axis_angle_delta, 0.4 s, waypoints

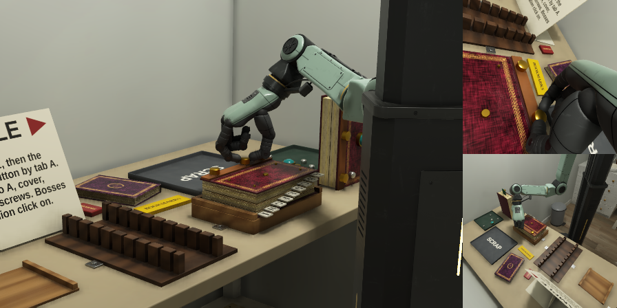R 418 284 91, 0 0 -100, -13 99 0, 6, tips 22 38 128, 24 73 130, 8 52 86, -13 49 76. Base. Camera -1185 340 535, 97 -2 -26, -1 -100 1

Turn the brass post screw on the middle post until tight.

position: 0.0 -0.2 -0.1; rotation: 0.00 0.00 -1.00 32.7; gripper: 0.0; thumb: 0.1 0.6 -0.2; index: 0.2 -0.7 -0.3; middle: 0.0 0.0 -0.6; ring: 0.0 0.1 -0.5
base: 0.0 0.0 0.0
